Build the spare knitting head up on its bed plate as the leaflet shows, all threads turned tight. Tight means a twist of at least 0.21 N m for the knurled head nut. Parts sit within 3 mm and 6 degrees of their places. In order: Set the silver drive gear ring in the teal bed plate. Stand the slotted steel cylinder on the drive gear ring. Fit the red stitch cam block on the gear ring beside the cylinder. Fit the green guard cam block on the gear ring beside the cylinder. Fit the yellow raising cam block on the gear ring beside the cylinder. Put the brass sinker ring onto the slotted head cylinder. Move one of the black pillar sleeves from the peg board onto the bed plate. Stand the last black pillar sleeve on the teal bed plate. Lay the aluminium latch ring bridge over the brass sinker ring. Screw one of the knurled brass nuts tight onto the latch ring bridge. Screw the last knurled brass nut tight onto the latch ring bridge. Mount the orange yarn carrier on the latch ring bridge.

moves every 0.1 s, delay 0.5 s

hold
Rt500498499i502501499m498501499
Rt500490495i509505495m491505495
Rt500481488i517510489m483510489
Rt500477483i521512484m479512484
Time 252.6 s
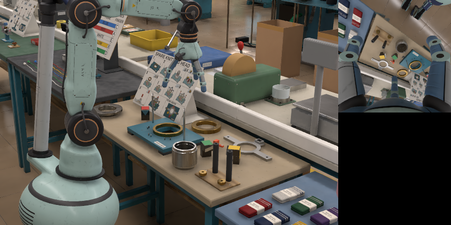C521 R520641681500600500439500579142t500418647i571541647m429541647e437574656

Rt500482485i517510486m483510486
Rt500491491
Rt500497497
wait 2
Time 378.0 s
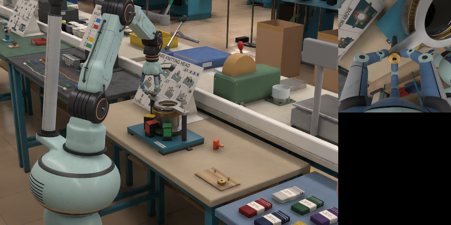C521 R483694811499600500443500418025t500479645i517510645m483510645e455589740

R500499500500553500500t500520489i474486483
R500499500500558500500m525483483
R500500500500560500500t500520490i475487484
R500499500500559501500
R500499500500559501500
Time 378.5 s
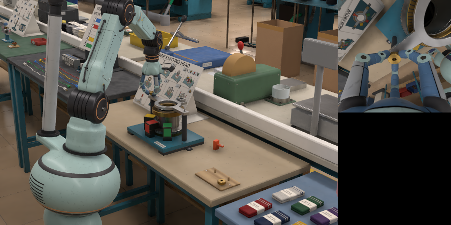C521 R483694811499600500431500428022t500480645i516509644m484511645e455589740

R500500500499560501500
R500499500499559500500
R500499500500559500500t500519490i476487484m524484483
R500499500500559501500
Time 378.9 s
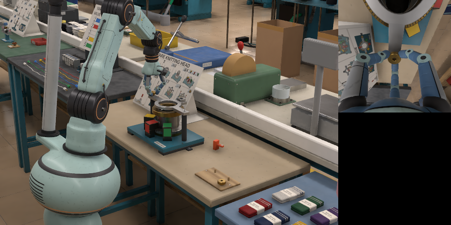C521 R483694811500600501400500507023t500480645i516509645m484510645e455588740

R500499499500559501500
R500499499500559500500
R500499499500559500500
R500499499500560501500
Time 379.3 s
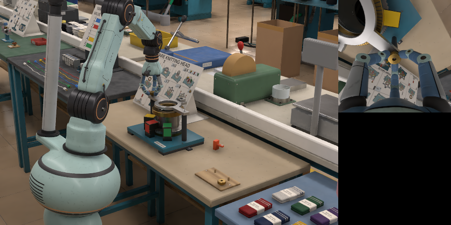C521 R483694811500600500444500583023t500480645i516509645m484510645e455589740

R500499499500559501500
R500499499500558500500
R499499499500559500500
R499499499500559501500
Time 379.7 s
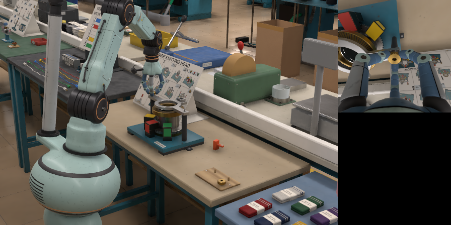C521 R483694811500600500529500596023t500480645i516509645m484510645e455589740

R499499500500559501500
R499499500500559500500
R499499500500559500500i475488485m524483484
R499499500500558500500
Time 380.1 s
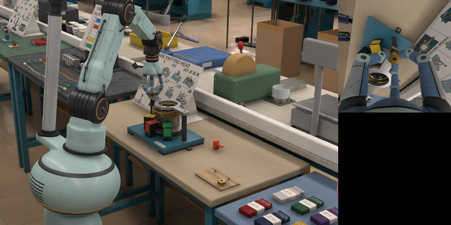C521 R483694811500600500597500526023t500480645i516509645m484510645e455589740

R499499500500559500500
R499499500500559500500
R499499500500559501500
R499499500500546501500
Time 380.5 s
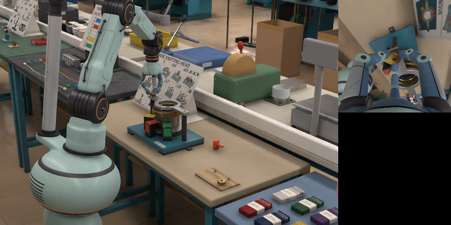C521 R483694811499600500581501441023t500480645i516509645m484510645e455589740

R499499500500522500500t500518491i476488485m523484484
R499499500500506499500
Ri477488485
hold
